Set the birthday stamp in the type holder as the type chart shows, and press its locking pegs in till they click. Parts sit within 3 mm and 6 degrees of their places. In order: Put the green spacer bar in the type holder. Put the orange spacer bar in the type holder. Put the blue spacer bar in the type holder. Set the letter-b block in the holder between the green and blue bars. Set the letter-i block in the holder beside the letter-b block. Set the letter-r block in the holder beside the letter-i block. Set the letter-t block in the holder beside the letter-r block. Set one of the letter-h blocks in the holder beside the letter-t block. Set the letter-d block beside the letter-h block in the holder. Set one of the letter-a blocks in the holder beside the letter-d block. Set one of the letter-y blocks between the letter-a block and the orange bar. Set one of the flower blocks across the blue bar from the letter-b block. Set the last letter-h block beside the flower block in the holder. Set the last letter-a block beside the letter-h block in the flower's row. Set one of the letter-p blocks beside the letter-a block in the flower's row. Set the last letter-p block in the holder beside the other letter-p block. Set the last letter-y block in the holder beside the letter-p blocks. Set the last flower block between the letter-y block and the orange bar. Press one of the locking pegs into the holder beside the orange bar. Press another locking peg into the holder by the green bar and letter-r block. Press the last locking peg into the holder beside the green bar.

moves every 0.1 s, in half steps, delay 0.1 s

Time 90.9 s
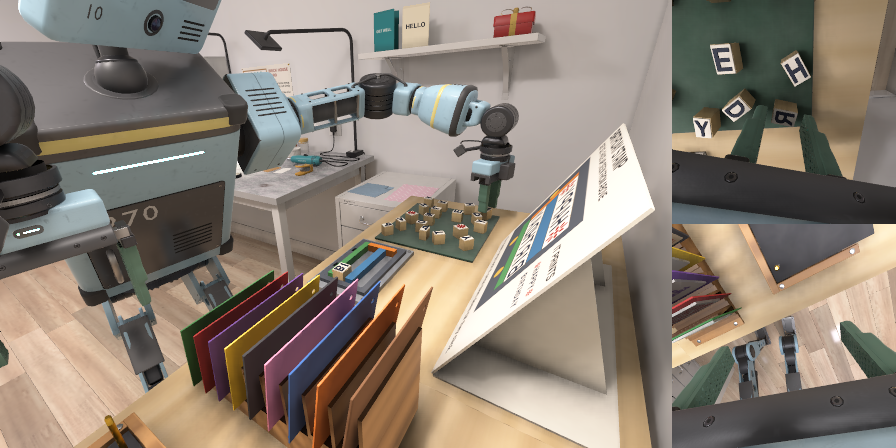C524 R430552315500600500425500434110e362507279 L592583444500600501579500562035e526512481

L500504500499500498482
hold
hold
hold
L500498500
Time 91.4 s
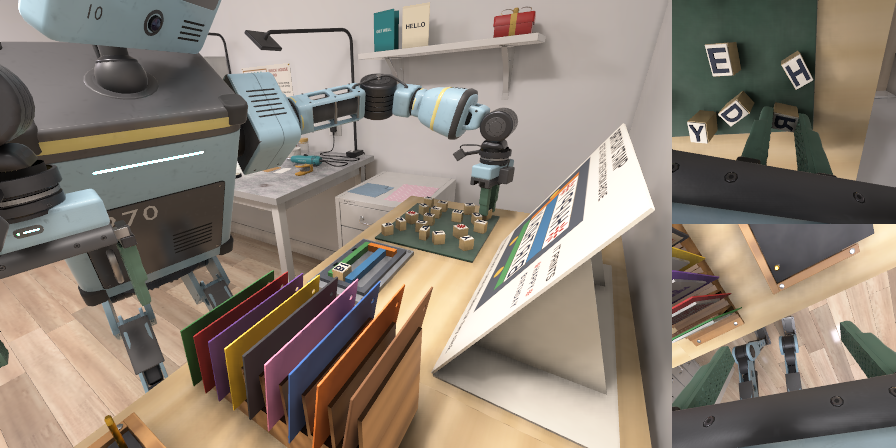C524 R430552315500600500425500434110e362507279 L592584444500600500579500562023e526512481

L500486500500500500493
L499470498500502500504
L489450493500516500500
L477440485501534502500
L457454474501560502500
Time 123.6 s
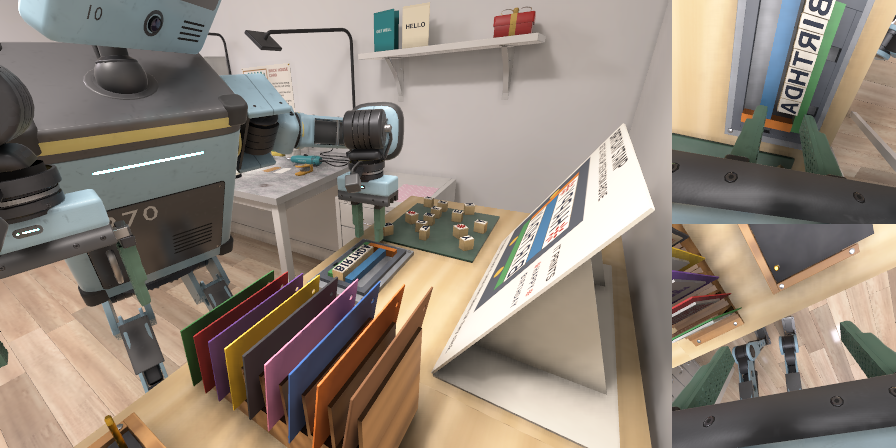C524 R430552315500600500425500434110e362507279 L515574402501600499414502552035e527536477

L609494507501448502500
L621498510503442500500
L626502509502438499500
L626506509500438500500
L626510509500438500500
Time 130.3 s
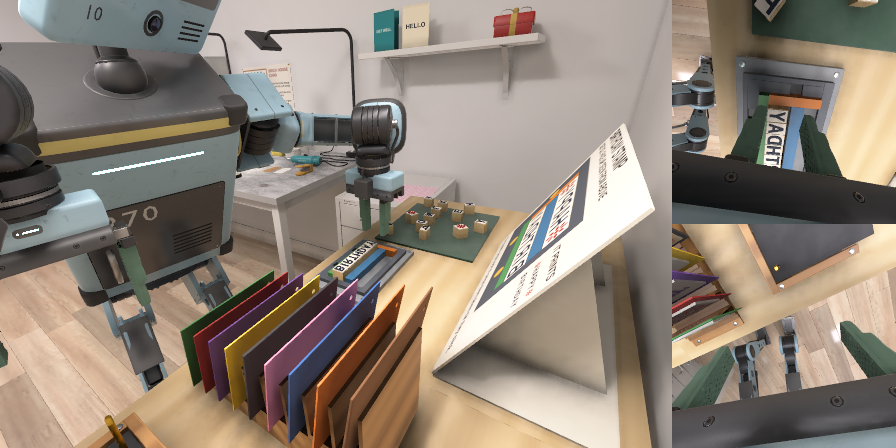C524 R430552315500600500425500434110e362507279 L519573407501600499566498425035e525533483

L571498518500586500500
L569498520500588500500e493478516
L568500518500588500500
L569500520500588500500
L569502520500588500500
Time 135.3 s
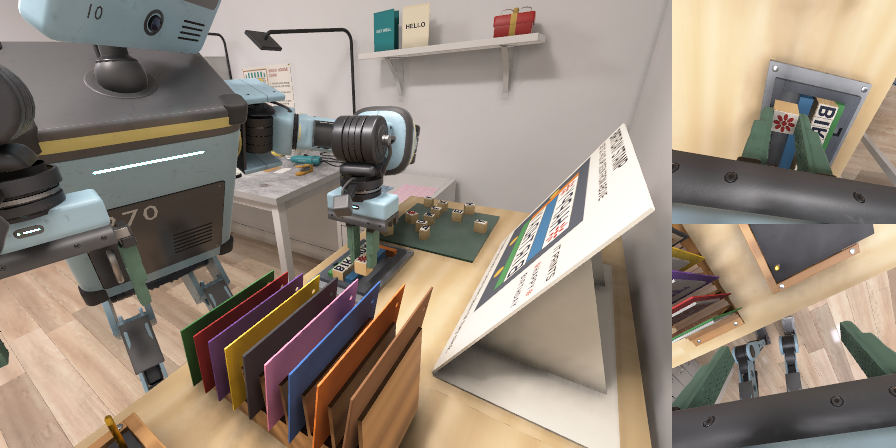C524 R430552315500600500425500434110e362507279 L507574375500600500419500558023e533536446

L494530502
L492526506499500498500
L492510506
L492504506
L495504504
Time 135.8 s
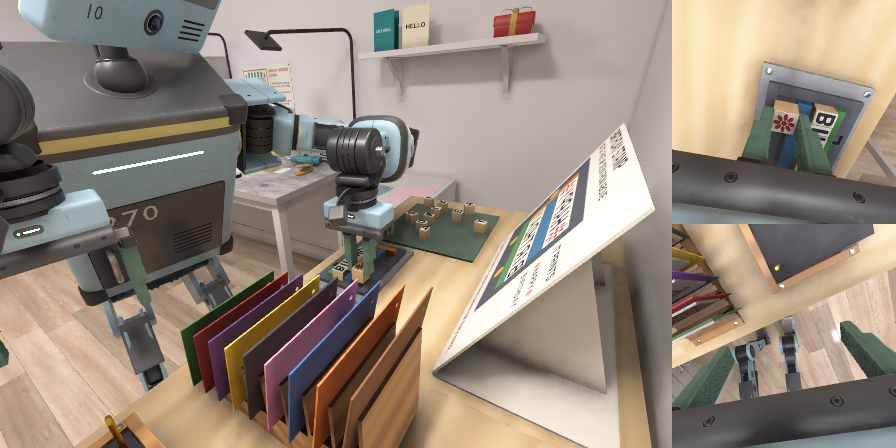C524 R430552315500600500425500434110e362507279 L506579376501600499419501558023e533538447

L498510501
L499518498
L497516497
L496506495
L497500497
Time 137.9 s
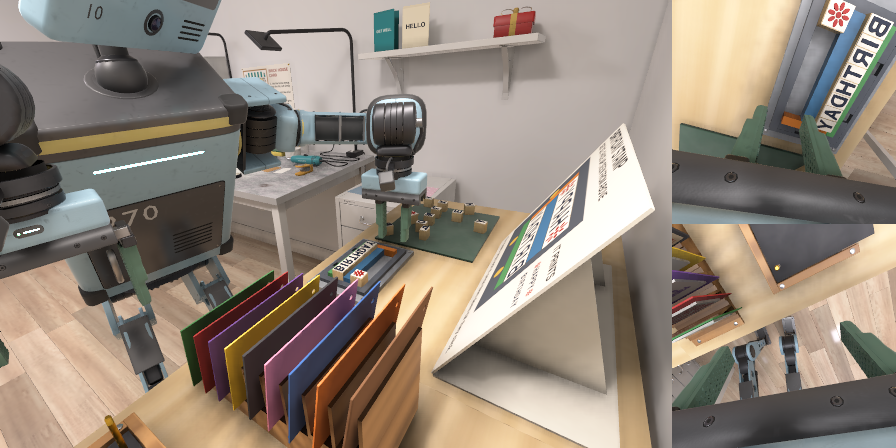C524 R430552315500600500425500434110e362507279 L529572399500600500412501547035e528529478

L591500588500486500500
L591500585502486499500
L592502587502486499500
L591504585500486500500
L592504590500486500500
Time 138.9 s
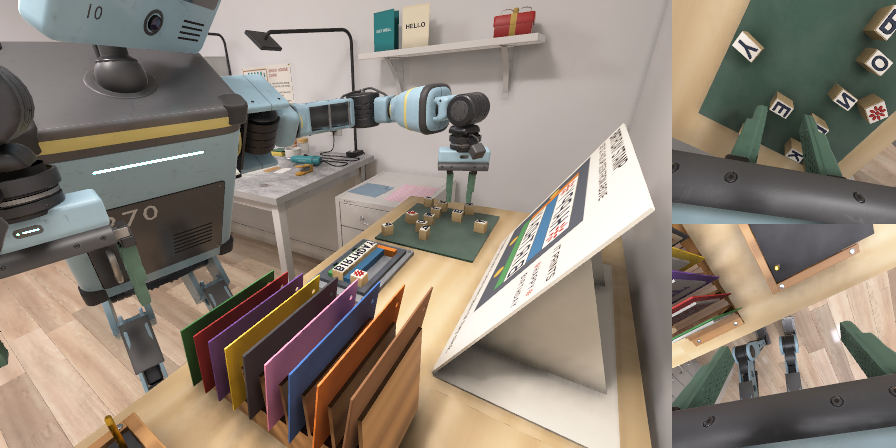C524 R430552315500600500425500434110e362507279 L577574447500600500403500523035e518521496

L541510539500494500500
L519508516
hold
hold
hold
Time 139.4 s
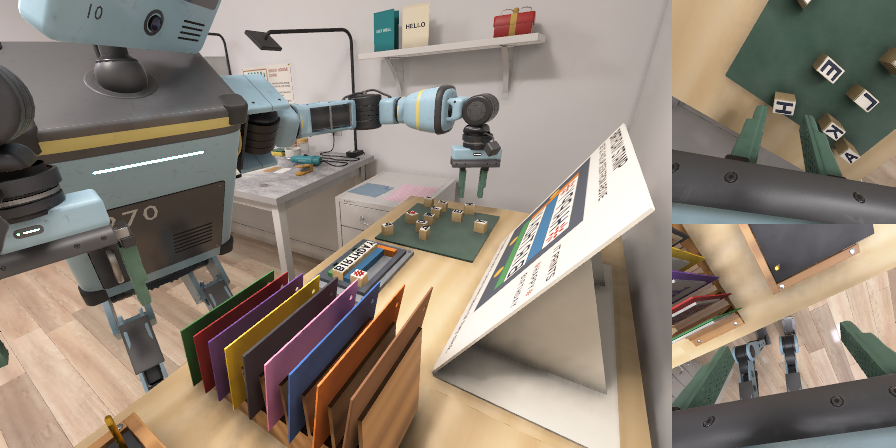C524 R430552315500600500425500434110e362507279 L584576454500600500402500520035e519522495

hold
L500518500500494500500
L501536502500488500500
L501538502500490500500
L500526500
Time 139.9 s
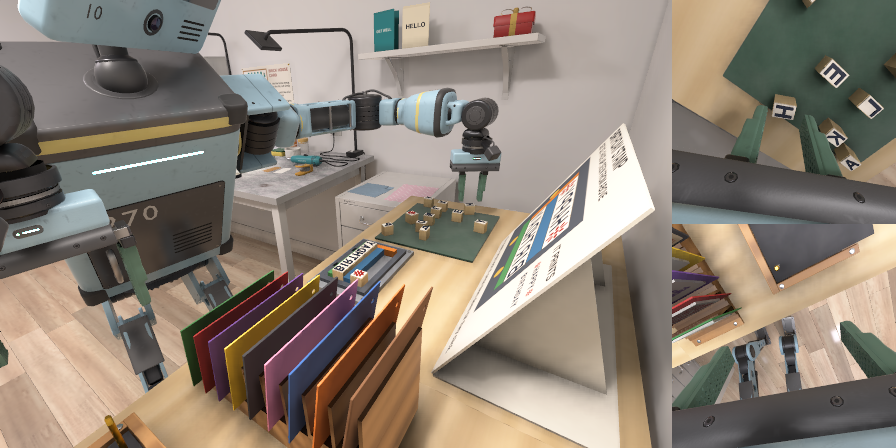C524 R430552315500600500425500434110e362507279 L584581454500600500401500515035e519523495

L500512500
L500504500500500500482
hold
hold
hold
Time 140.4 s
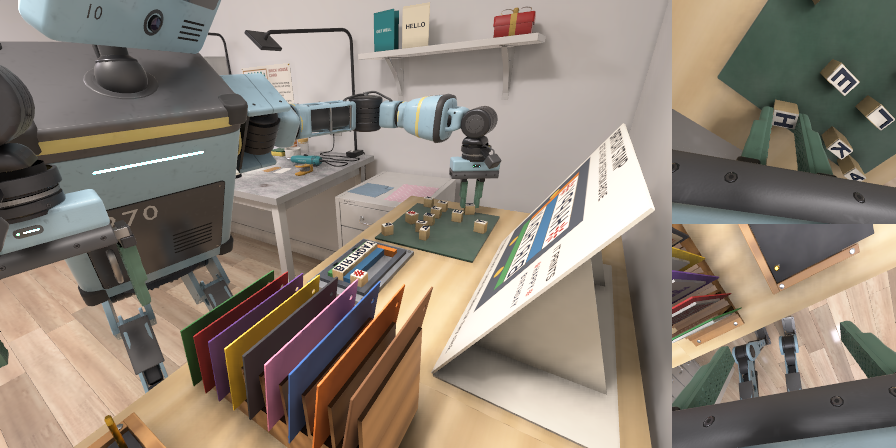C524 R430552315500600500425500434110e362507279 L584583454500600500401500514023e519523495

L500498500
L500486500500500500493
L497470497500500500504
L483458483500504500500
L465452465500508500500
L441456443500510500500
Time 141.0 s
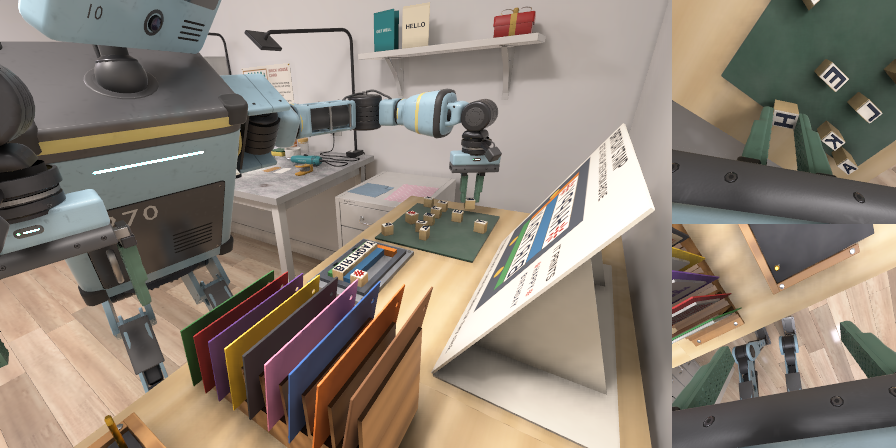C524 R430552315500600500425500434110e362507279 L582576452500600500401500516023e518521496

L425466427500512500500
L416484419501516502500
L413496416500516503500
L409502415498516501500
L409500415498516501500
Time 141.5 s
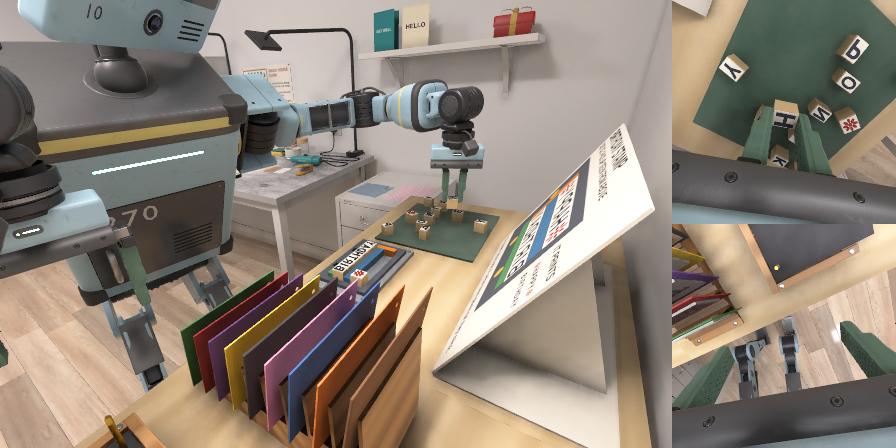C524 R430552315500600500425500434110e363507279 L561570431500600500404500528023e519522495

L409502415500516503500
L410504413500516503500
L410506413500518500500e532526442
L412506415500516500500e532528433
L412506415498516501500
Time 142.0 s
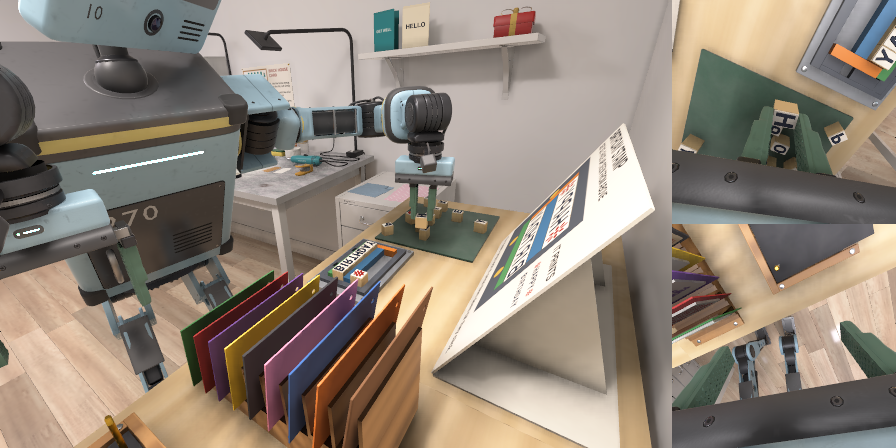C524 R430552315500600500425500434110e363507279 L538571408501600500410500543023e526529481

L412508415500516503500
L413506416500516500500
L414508418500516500500
L428508430498514501500e511522412
L447508450498510501500e506500437
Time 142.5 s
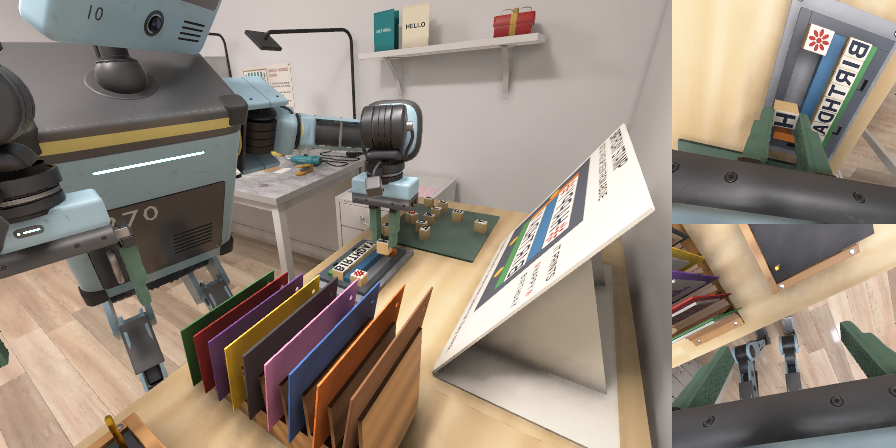C524 R430552315500600500425500434110e363507279 L514573386500600500417500555023e532538456

L472504474e504490468
hold
hold
hold
L500520500502500499500
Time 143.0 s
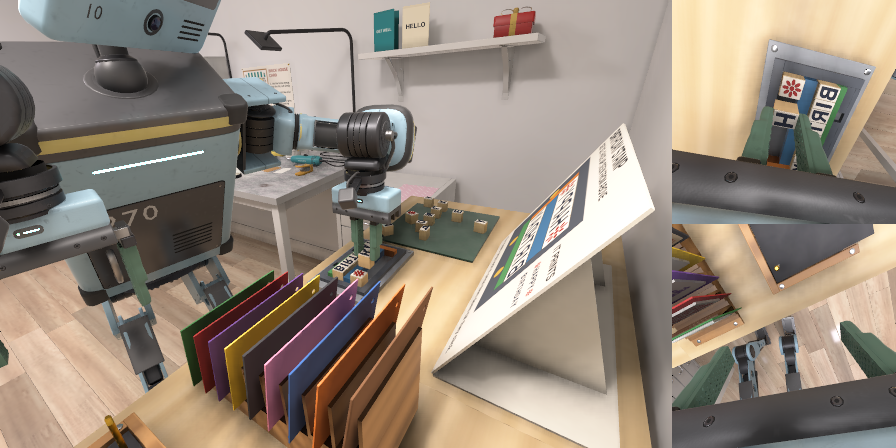C524 R430552315500600500425500434110e362507279 L509574381500600500418500558023e533537452

L497536500
L494528500
L493514501
L494514500
L499520498
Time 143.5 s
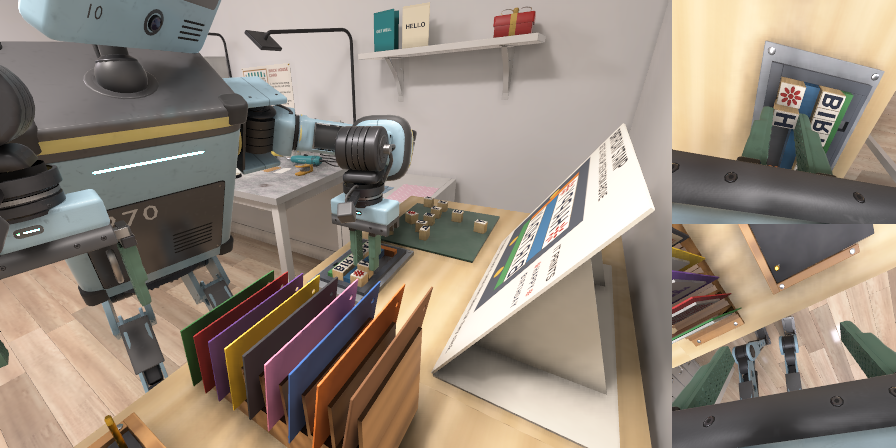C524 R430552315500600500425500434110e362507279 L508580381501600500418500558023e532540452

L500516500
hold
hold
L500502500500500500510
L500502500500500500507
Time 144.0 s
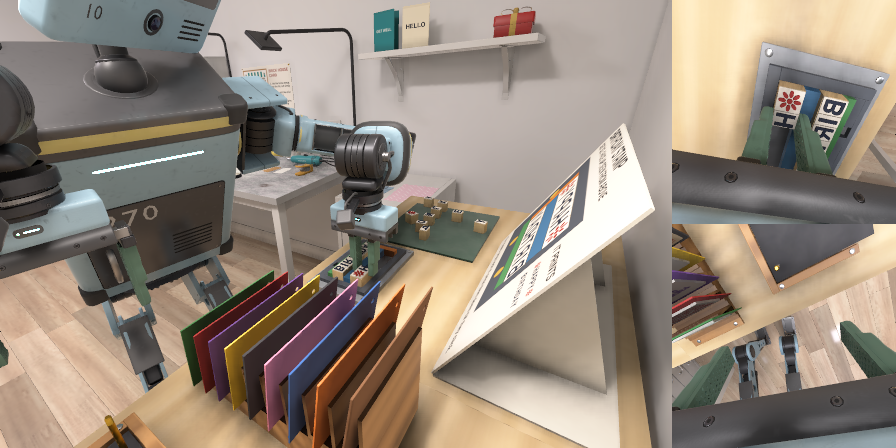C524 R430552315500600500425500434110e362507279 L508582381501600500418500558023e532541452

hold
hold
L500482500
L502452499
L509444513500500500505
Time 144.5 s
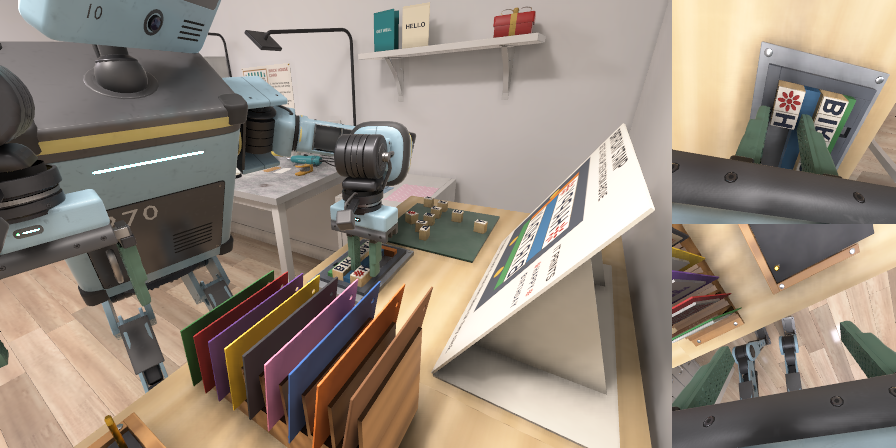C524 R430552315500600500425500434110e362507279 L508580381501600500418500558030e533539452

L524466540
L541486570
L552494589
L559496600
L561498603
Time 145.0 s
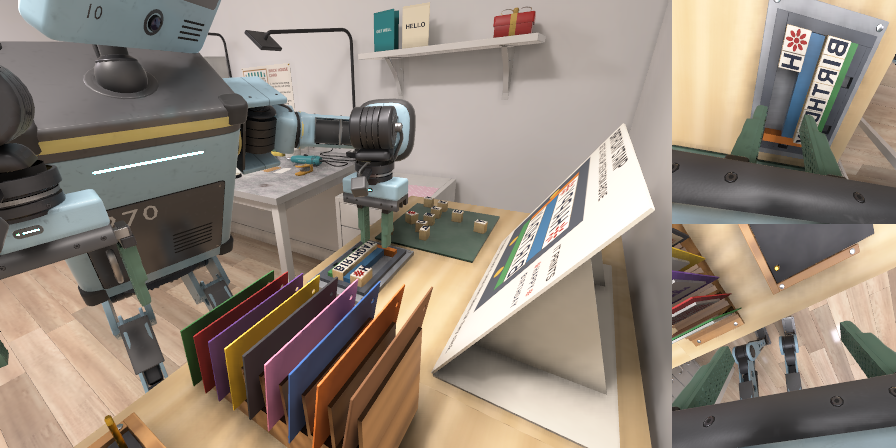C524 R430552315500600500425500434110e362507279 L518573396501600500418500558035e529532474

L563498601
L564498603
L561500603
L561502603500500500500
L560502601e441458563
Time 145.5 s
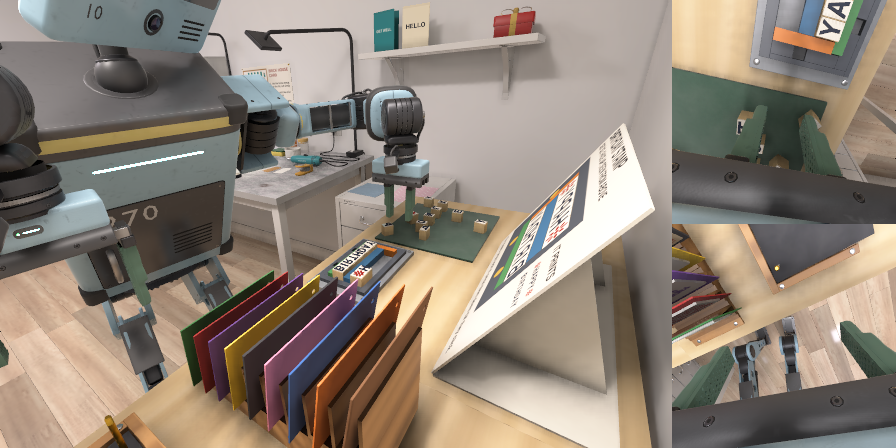C524 R430552315500600500425500434110e362507279 L534573424500600500418500558035e514517501

L563502601
L563502601
L561506603500500500500
L563506604
L561508603e472488519
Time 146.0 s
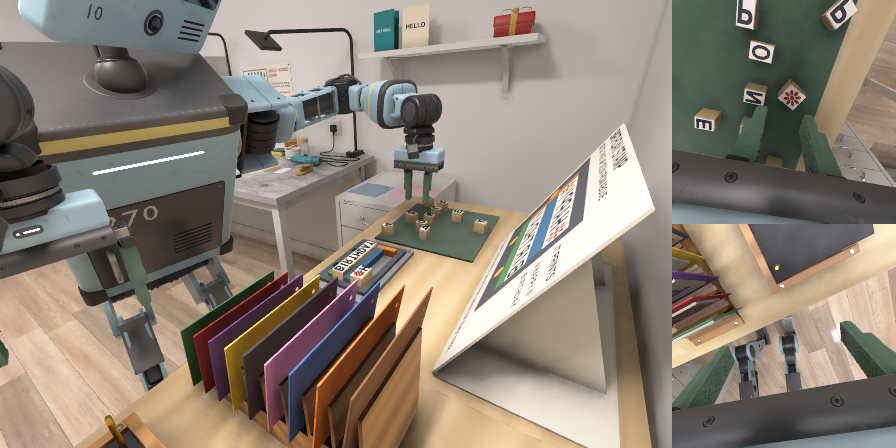C524 R430552315500600500425500434110e362507279 L550574452500600500418500558035e501509512

L555508592e482498513
L545510572
L529508546
L513506521
hold
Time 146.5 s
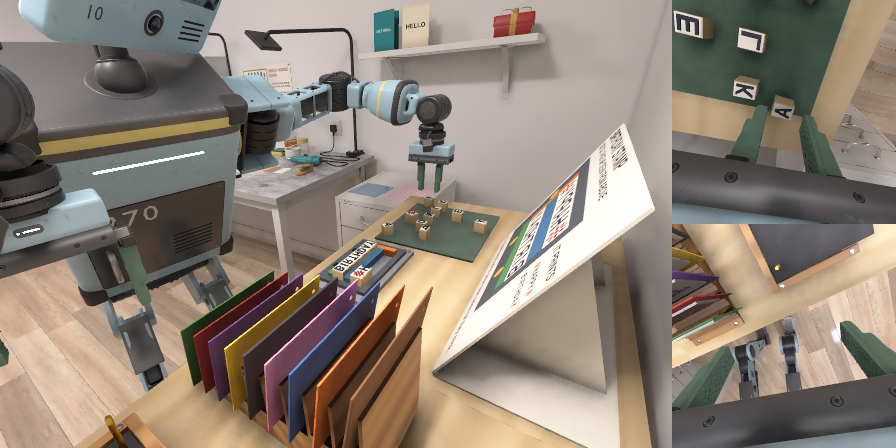C524 R430552315500600500425500434110e362507279 L562576472500600500419500558035e498508513

hold
hold
L500500500
L500510500500504500500
L502528499500512500500
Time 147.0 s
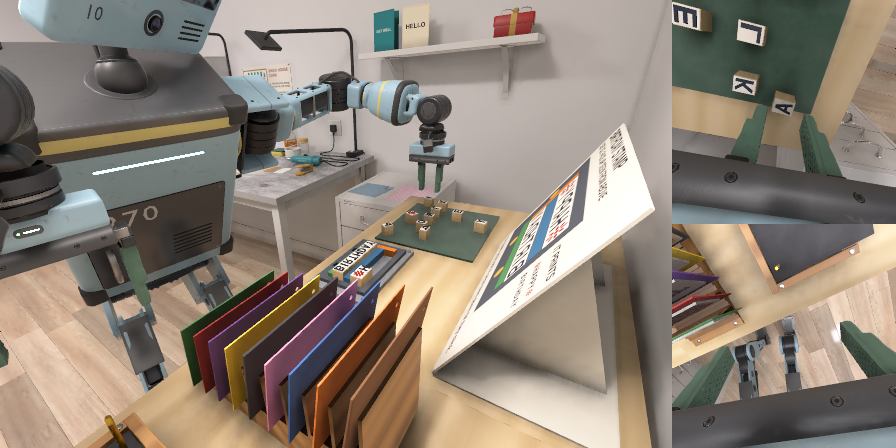C524 R430552315500600500425500434110e362507279 L562577472500600500419500559035e498508513

L502538499500512500500
L503534500500506500500
L500520500
L500508500
L500500500500500500482
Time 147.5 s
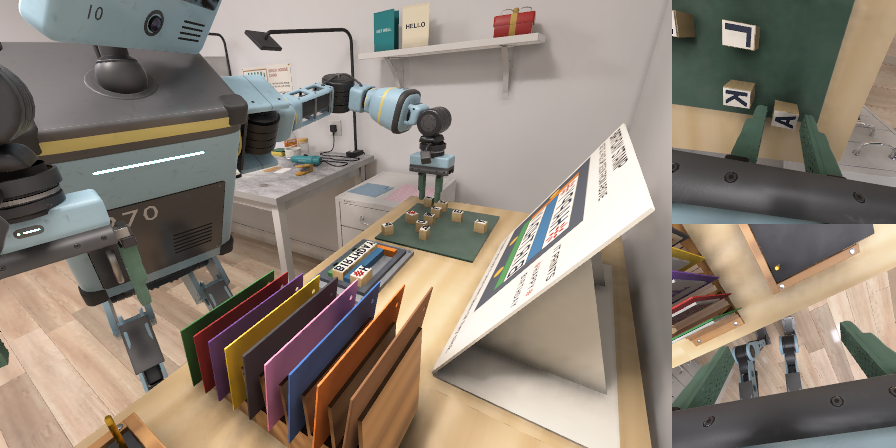C524 R430552315500600500425500434110e362507279 L562583471500600500423500563035e500509512

L500500500
hold
hold
L500492500
L500478500500500500493
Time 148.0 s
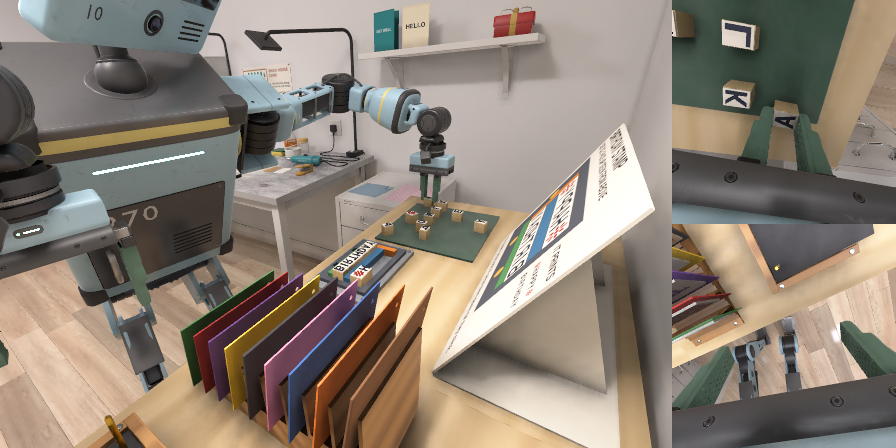C524 R430552315500600500425500434110e362507279 L562583471500600500423500563023e500509512

L493470485500500500504
L478470461
L464468436
L451464418500498500500e510508494
L445468408e519516489
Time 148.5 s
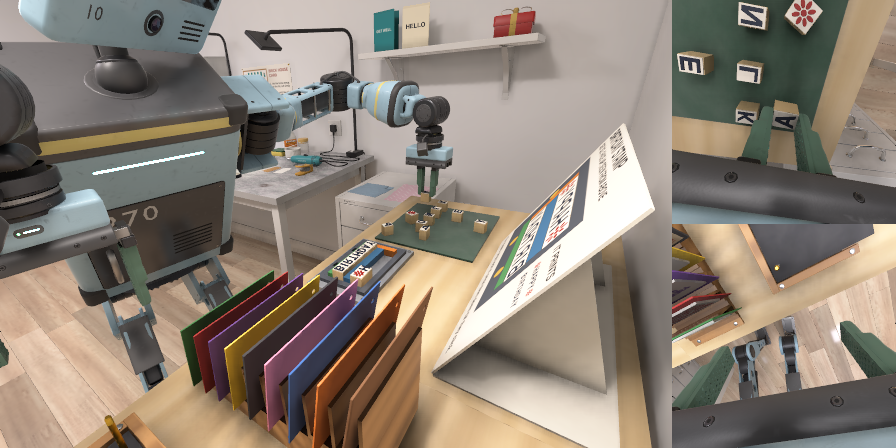C524 R430552315500600500425500434110e363507279 L555574459500600500422500563023e500509512

L444476403498498501500
L444486403
L440496402501498502500
L441500400
L441504400498498501500
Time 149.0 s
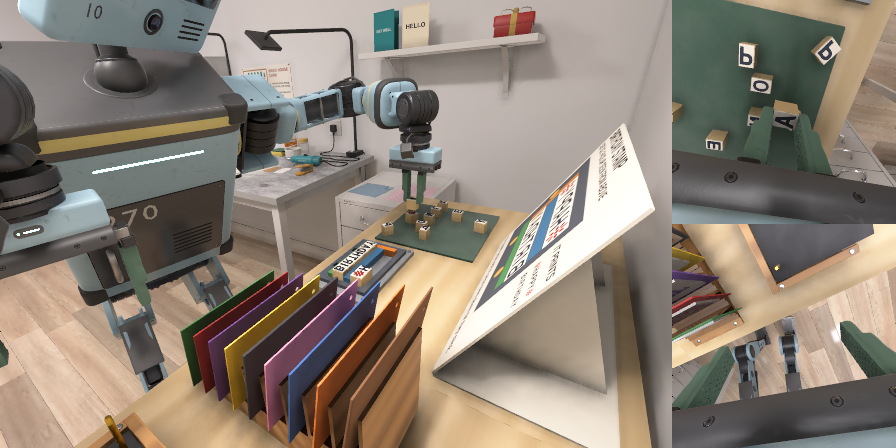C524 R430552315500600500425500434110e362507279 L540571433500600501421500561023e511515504

L441506400498496501500
L440506402
L441506400500498500500
L441506400e552552398
L441508400500498500500e546544390
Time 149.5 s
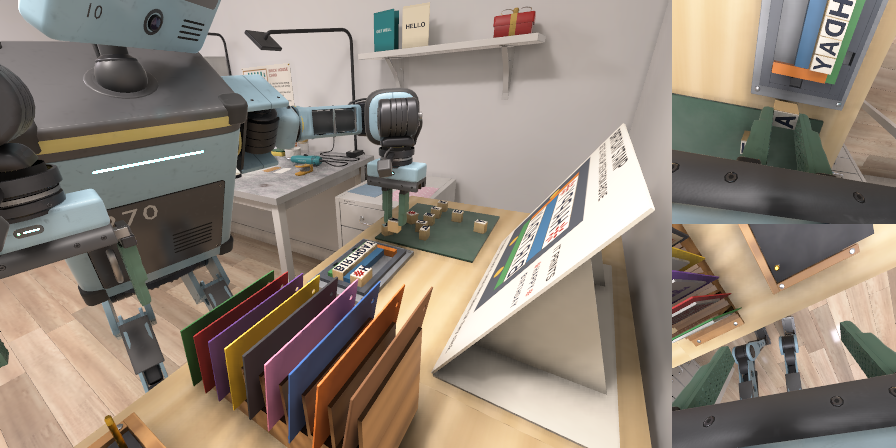C524 R430552315500600500425500434110e362507279 L524572406500600500420500560023e526529482

L441506400
L448506411500498500500
L457508429
L474508454
L489504481
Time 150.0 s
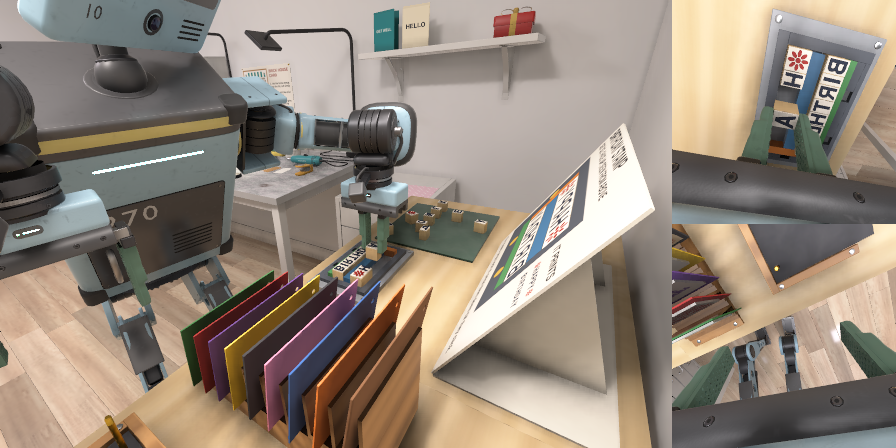C524 R430552315500600500425500434110e362507279 L512574385500600501419500558023e532537457

L497500497
hold
hold
L500518500497498500500
L498534501
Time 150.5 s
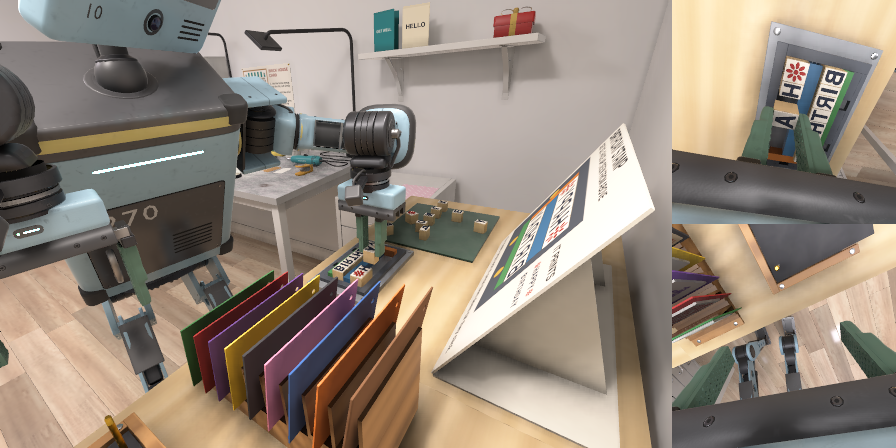C524 R430552315500600500425500434110e362507279 L512575384500600500418500558023e532538457

L494528502499500498500
L492514499499500498500
L493514498
L499520498
L500516500
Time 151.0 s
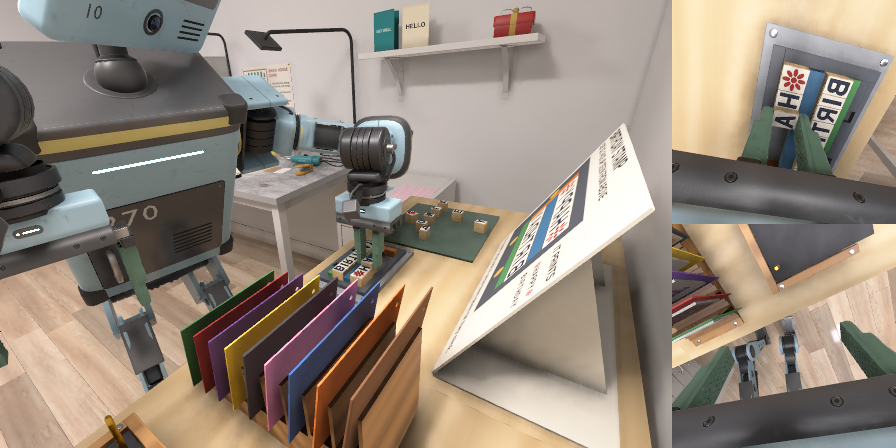C524 R430552315500600500425500434110e362507279 L511581384501600499418502558023e532540458

hold
hold
hold
L500500500500500500510
L500500500500500500507
hold
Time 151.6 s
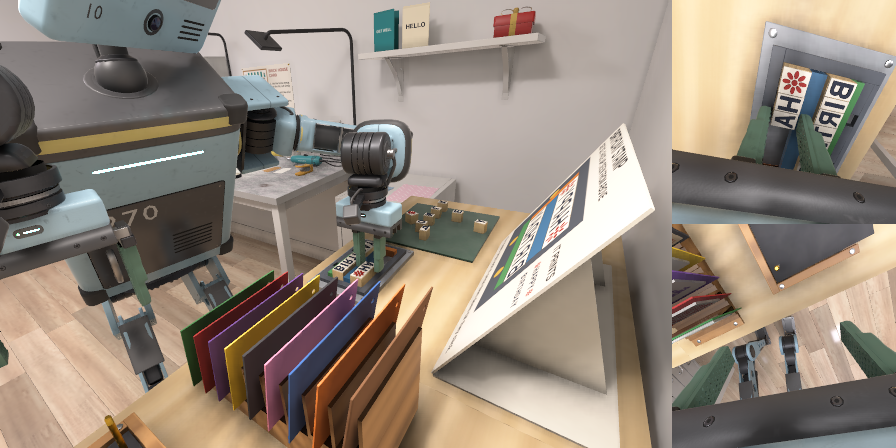C524 R430552315500600500425500434110e362507279 L511582384501600499418501558033e532541458

hold
L500482500
L500454500
L506446513500492500505
L512462539500476500500
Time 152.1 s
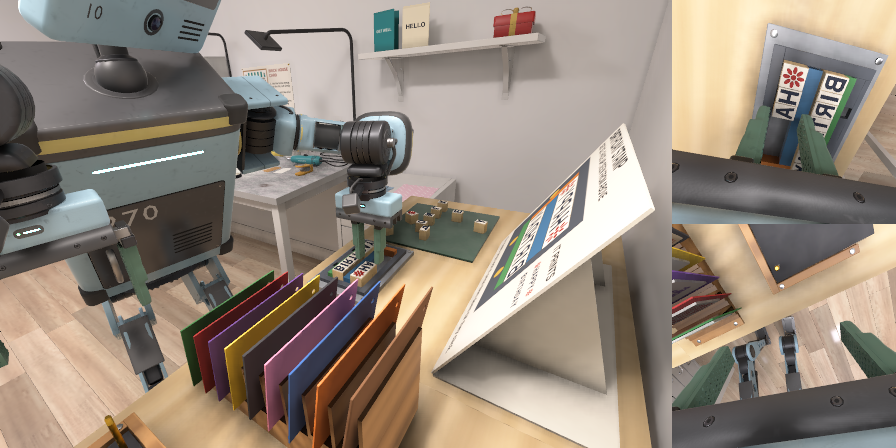C524 R430552315500600500425500434110e362507279 L511575385501600499417502556035e532538458

L521482568501460502500
L530494590501448502500
L535498599501442502500
L534502605503438500500
L533504603503438500500
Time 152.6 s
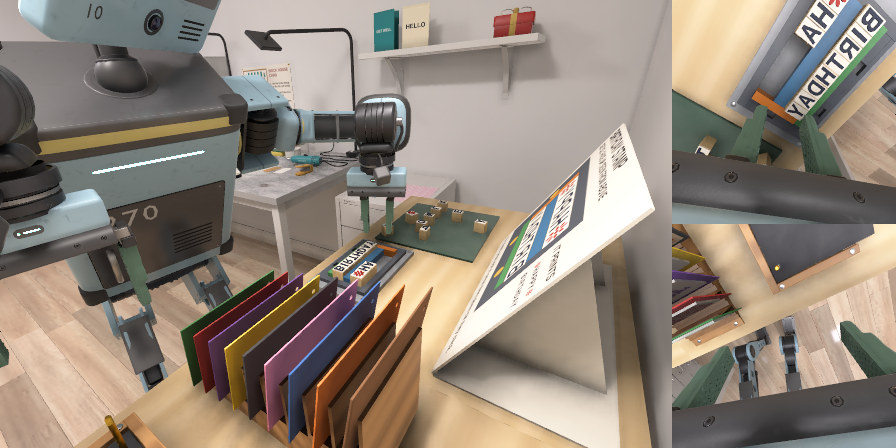C524 R430552315500600500425500434110e362507279 L519573408501600500401501512035e525528485

L533508603501440502500
L531510592500446500500
L524514571500458500500e446458559
L514512544500474500500
L508506519500488500500
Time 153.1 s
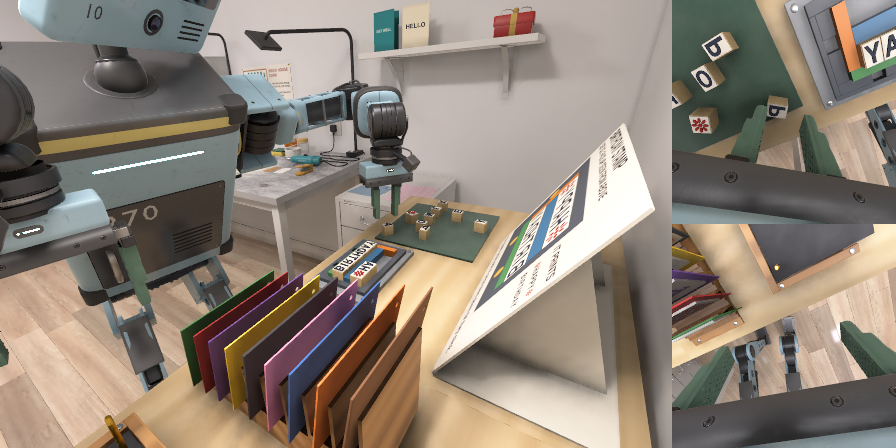C524 R430552315500600500425500434110e362507279 L525576430500600500405500469035e509515505

hold
hold
hold
L500520500
L500538500500502500500
L500538500
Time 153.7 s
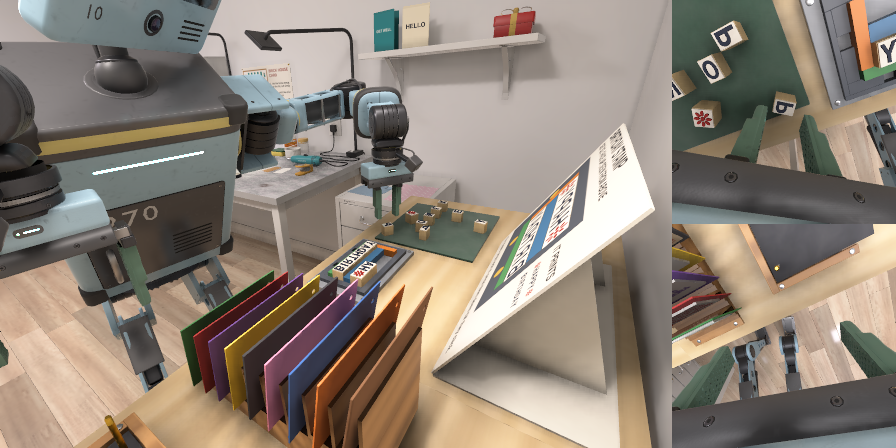C524 R430552315500600500425500434110e362507279 L526579430500600500405500468035e509514505

L500526500
L500514500
L498504501500500500482
hold
L500500500
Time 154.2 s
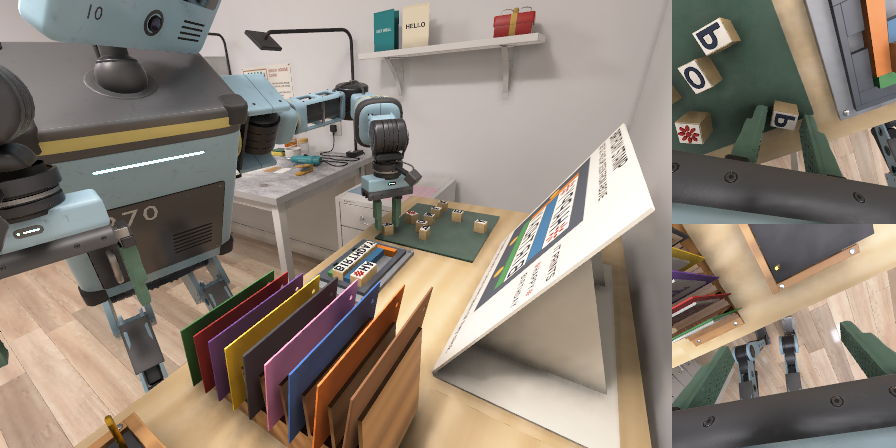C524 R430552315500600500425500434110e362507279 L526583430500600500405500468024e510515505

hold
L500498500
L500486500500500500493
L499474496500502500504
L495470475500516500500
L487474451500532500500
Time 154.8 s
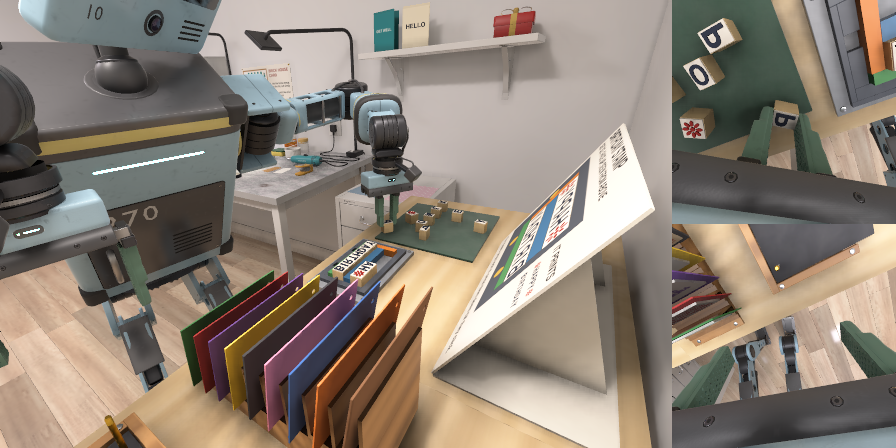C524 R430552315500600500425500434110e362507279 L525580430500600500405500470023e511515504

L480476427500546500500
L477476414500554500500
L476480407500558500500
L474486404500560500500e556554390
L472494403500562500500e547544386
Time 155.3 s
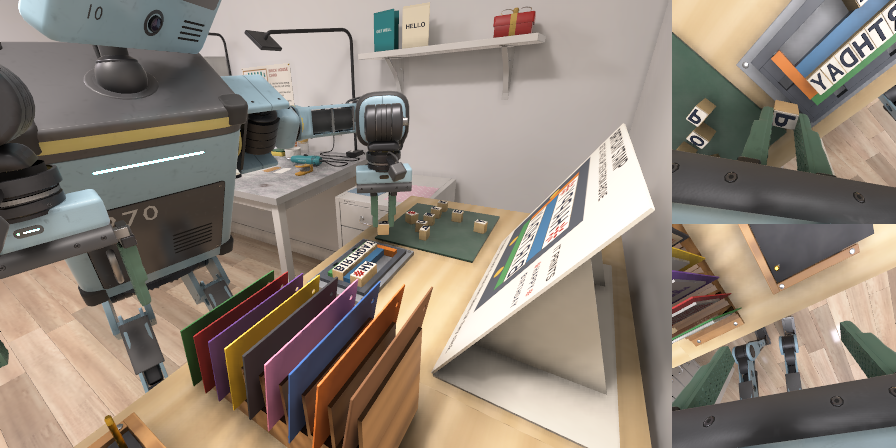C524 R430552315500600500425500434110e362507279 L520573408500600500401500516023e526529482

L475500406500560500500
L479506423500548500500
L485508445498534501500
L491506471497520500500
L497502490
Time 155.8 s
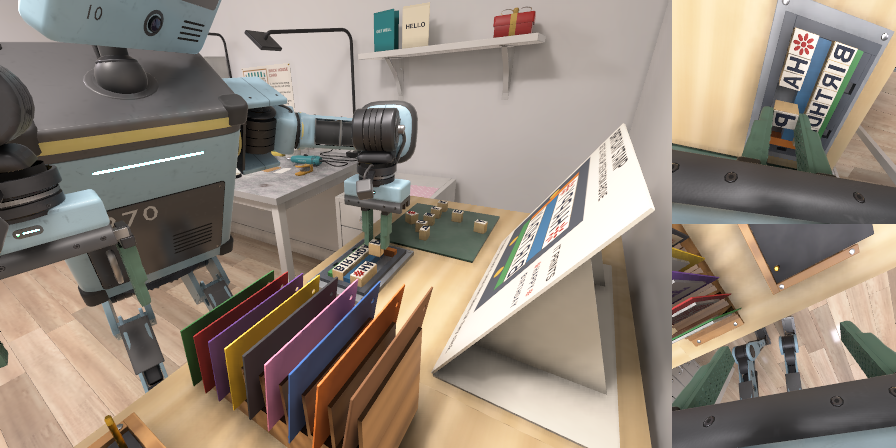C524 R430552315500600500425500434110e363507279 L515574388500600500418499557023e532536461

hold
hold
L500518500
L498534501499500498500
L496528501
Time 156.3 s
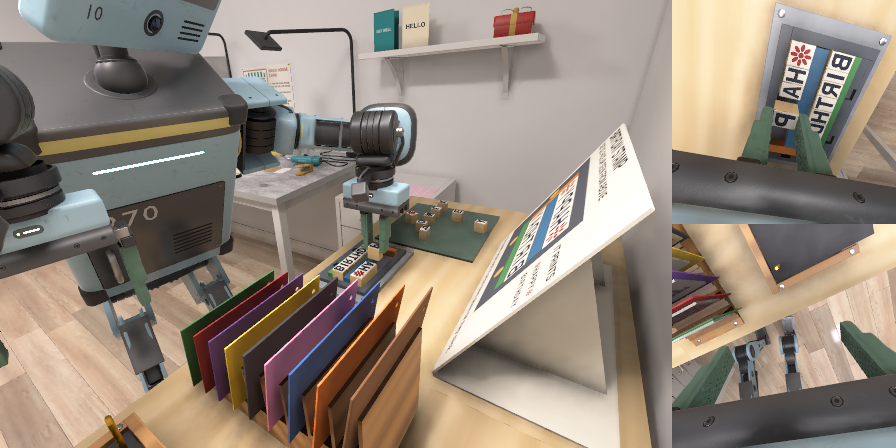C524 R430552315500600500425500434110e362507279 L514577388500600500418500558023e532538462

L493514501
L496514498
L499520498
L500516500
L500506500
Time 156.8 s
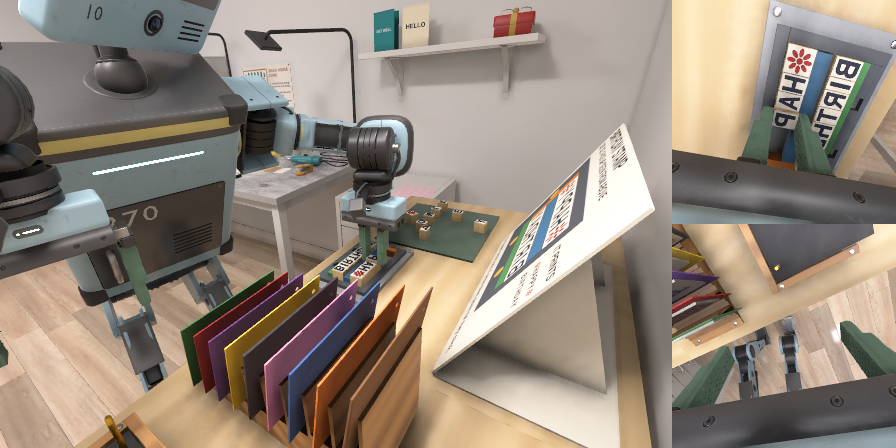C524 R430552315500600500425500434110e362507279 L513582388501600499418501558023e531539462

hold
hold
L500500500500500500510
L500500500500500500507
hold
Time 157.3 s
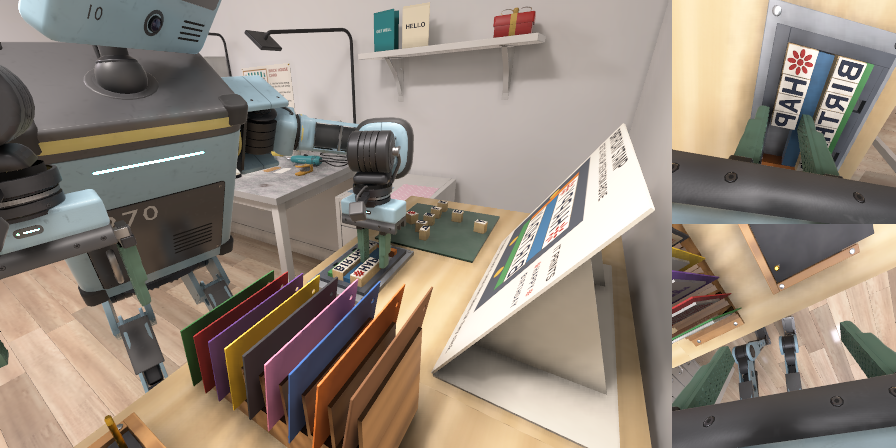C524 R430552315500600500425500434110e362507279 L513582388501600499418501558030e531539462

hold
L500484500
L500454500
L511444509502486499500
L529462528502460499500
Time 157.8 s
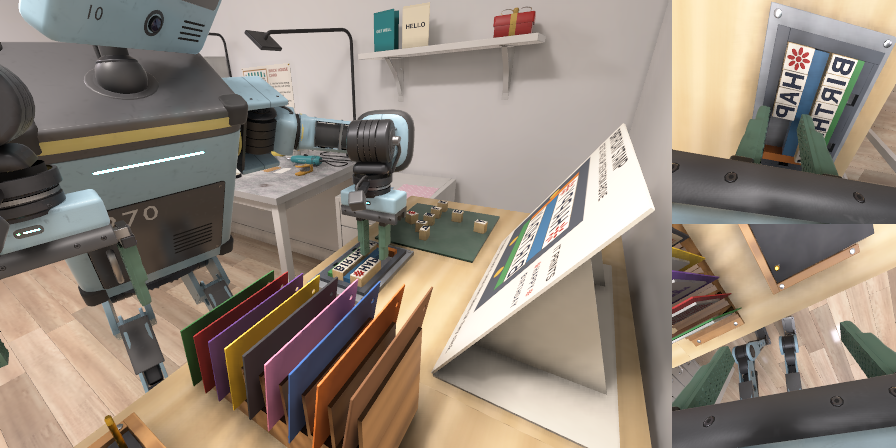C524 R430552315500600500425500434110e362507279 L514575388501600500416501555030e532537462

L547484549501434502500
L561494566501414502500
L571498574500402500500
L572502575500398500500
L572506575500400500500
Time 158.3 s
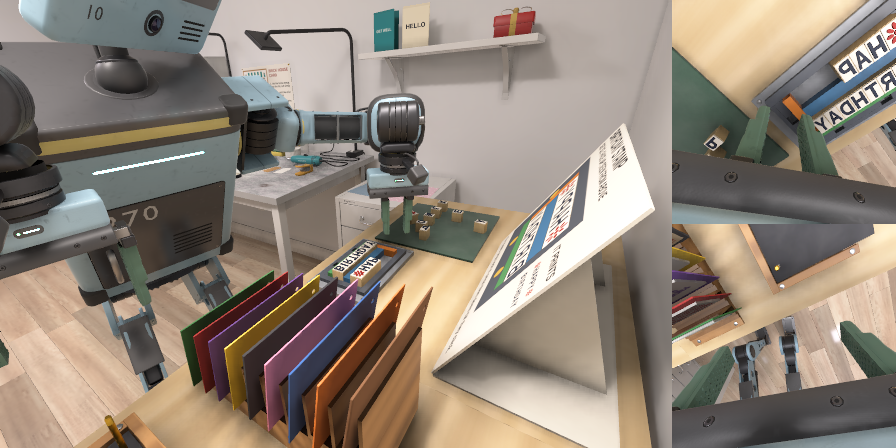C524 R430552315500600500425500434110e362507279 L530573405500600500402500479030e526530482

L572508575500398500500
L564512566500410500500
L551514554500428500500
L531512534502454499500
L513506515502480499500
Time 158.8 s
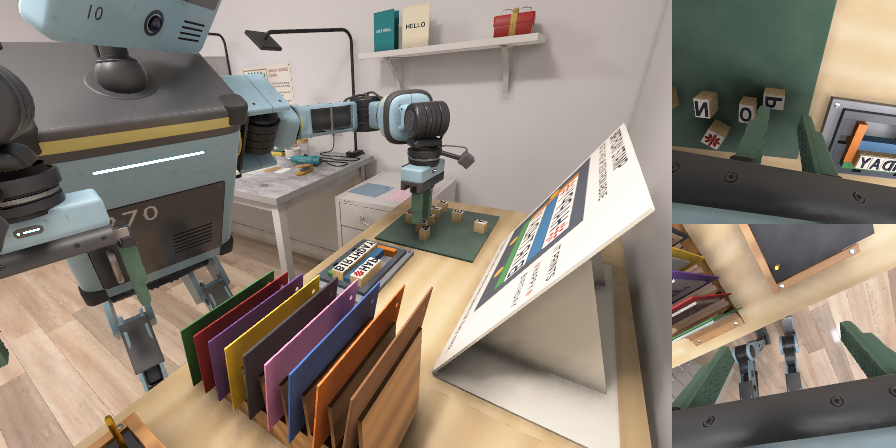C524 R430552315500600500425500434110e362507279 L545576421500600500441500419030e519523494

L503502503
hold
hold
L509508495500500500505
L516516491500498500500
L513522494
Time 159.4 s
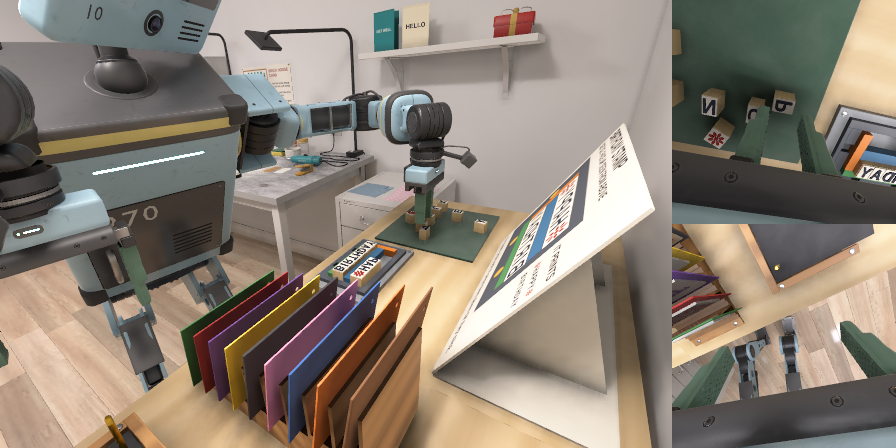C524 R430552315500600500425500434110e362507279 L546577421500600500443500418035e520524493

L504526499
L500526500
L500522500
L500514500
hold
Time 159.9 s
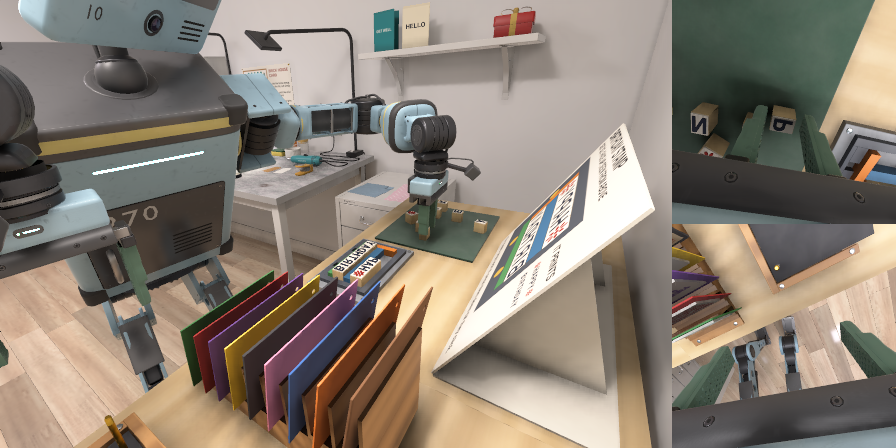C524 R430552315500600500425500434110e362507279 L548583421500600500443500418035e520525493

hold
L500498500500500500482
hold
hold
hold
